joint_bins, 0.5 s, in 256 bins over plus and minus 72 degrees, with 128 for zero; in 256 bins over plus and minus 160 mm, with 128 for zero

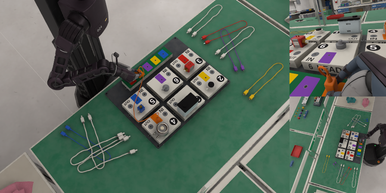R joints -21 32 -18 142 7 -51 78, 350 -73 55, 28 70 -66, 94 -35 2, 4, tips 13 28 104, 14 50 106, 5 38 52, -9 36 47, -19 35 42. Torso joints 672. Base. Camera 836 -773 1486, -24 37 -90, 89 46 -5

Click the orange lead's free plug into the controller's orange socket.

126 127 127 124 127 134 127 0 128 128 128 128 128 128 128 128 128 128 128 128 128 128 128 128 128 128 128
